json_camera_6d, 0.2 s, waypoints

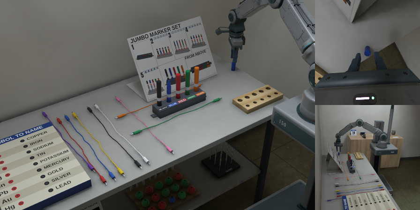R 384 -236 2029, 3 82 57, -4 -57 82, 37. Base. Camera 1055, -2 -82 -58
{"arm": {"position": [0.384, -0.236, 2.029], "rotation": [-0.999, 0.045, -0.017, -0.040, -0.567, 0.823], "gripper": 0.037}, "base": [0.000, 0.000, 0.000]}

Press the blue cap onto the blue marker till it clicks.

{"arm": {"position": [0.384, -0.236, 2.029], "rotation": [-0.999, 0.044, -0.017, -0.039, -0.568, 0.822], "gripper": 0.037}, "base": [0.000, 0.000, 0.000]}
